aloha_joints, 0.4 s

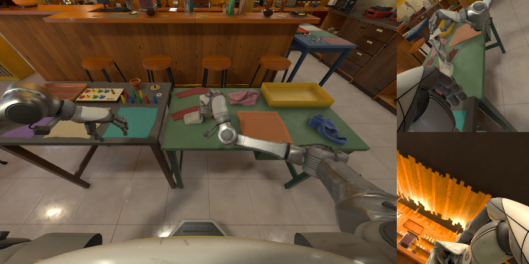R joints 42 40 -67 99 -70 -58 119, 687 -48 1028, 93 26 -26, 25 7 97, 0, tips 17 40 135, 24 55 136, 6 55 137, -12 52 132. L joints 8 87 -4 135 99 -58 -15, 461 342 1000, 0 0 -100, -50 87 0, 69, tips 12 -8 134, 25 -94 135, 7 -93 135, -11 -94 131. Torso joints 721. Base. Head 0 50. Camera 132 1 1415, 64 0 -77, 0 -100 0
[0.136, 1.516, -0.076, 2.349, 1.727, -1.016, -0.269, 0.67, 0.012, -0.008, 0.134, 0.025, -0.094, 0.135, 0.007, -0.093, 0.135, -0.011, -0.094, 0.131, 0.738, 0.695, -1.177, 1.723, -1.216, -1.005, 2.068, 0.00, 0.017, 0.040, 0.135, 0.024, 0.055, 0.136, 0.006, 0.055, 0.137, -0.012, 0.052, 0.132, 0.721, 0.000, 0.000, 0.000, -0.002, 0.871]

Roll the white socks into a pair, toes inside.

[0.137, 1.516, -0.076, 2.348, 1.727, -1.016, -0.270, 0.67, 0.011, -0.008, 0.134, 0.025, -0.094, 0.135, 0.007, -0.093, 0.135, -0.011, -0.095, 0.131, 0.696, 0.756, -1.181, 1.782, -1.266, -0.995, 2.110, 0.00, 0.019, 0.065, 0.125, 0.022, 0.041, 0.130, 0.006, 0.046, 0.132, -0.012, 0.052, 0.132, 0.721, 0.000, 0.000, 0.000, -0.001, 0.871]
